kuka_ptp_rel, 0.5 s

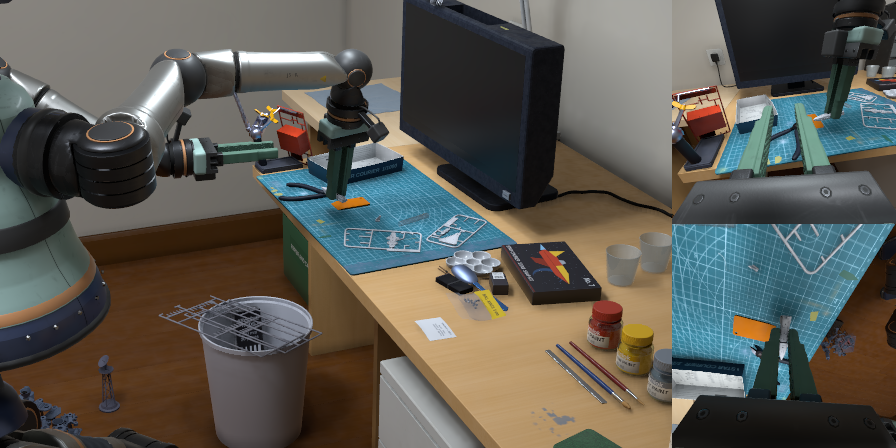R joints 97 -19 98 71 -88 -91 -110, 548 -330 47, 9 15 -98, -86 51 0, 10. L joints 87 2 -117 81 142 39 137, 558 -195 97, 64 -77 -1, -77 -64 0, 26. Torso joints 145. Camera -1091 -1053 780, 84 37 -41, 41 -91 0

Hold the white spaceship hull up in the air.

R: PTP_REL {A1 2.01, A2 -4.33, A3 -2.50, A4 -3.19, A5 -1.57, A6 4.46, A7 52.57}
R: GRIP(6.2)
L: PTP_REL {A1 -0.90, A2 -2.77, A3 1.14, A4 -5.48, A5 -0.70, A6 -2.79, A7 1.10}
SET_torso({t1 -2.3})
